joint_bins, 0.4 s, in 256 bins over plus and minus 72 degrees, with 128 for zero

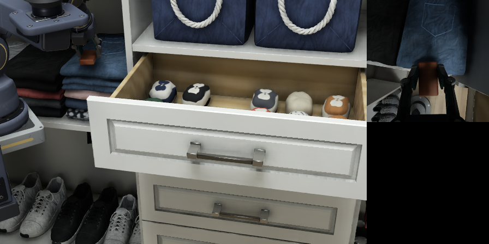R joints -28 37 19 117 29 -5 -46, 449 360 936, 30 45 -84, 83 -55 0, 39. Camera -36 -956 1486, 44 75 -49, 85 -52 -2

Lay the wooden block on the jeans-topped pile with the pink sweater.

121 143 122 103 127 134 127 79
